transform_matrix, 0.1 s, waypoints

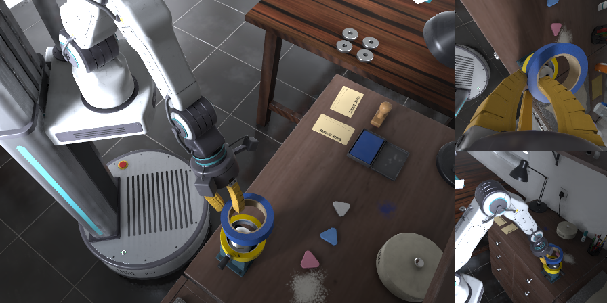R 328 -376 160, 23 -31 -92, 54 -75 39, 23. Camera 274 -687 892, 8 52 -85, 99 -16 -1
matrix: 0.813 0.537 0.225 0.328 0.582 -0.750 -0.314 -0.376 0.001 0.386 -0.922 0.160; gripper: 0.023

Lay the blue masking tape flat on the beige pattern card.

matrix: 0.775 0.584 0.241 0.349 0.632 -0.717 -0.295 -0.358 0.000 0.381 -0.924 0.169; gripper: 0.001
